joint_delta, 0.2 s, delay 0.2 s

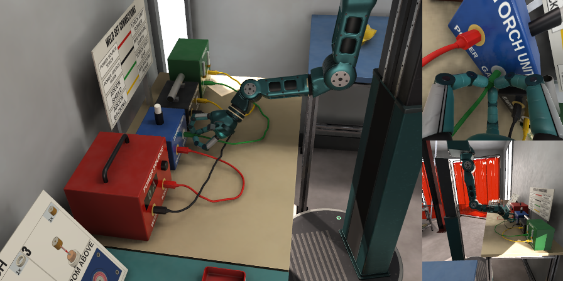R joints 13 -3 84 43 -50 25, 534 -58 49, 84 -26 -48, -2 -90 44, 13, tips 0 -18 135, 10 6 135, -12 7 135. Torso joints 835. Base. Camera 543 1099 943, -5 -78 -62, -99 10 -5

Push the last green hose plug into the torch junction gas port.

R502517482503503495487t500501500i497498499m505497499 B500500500
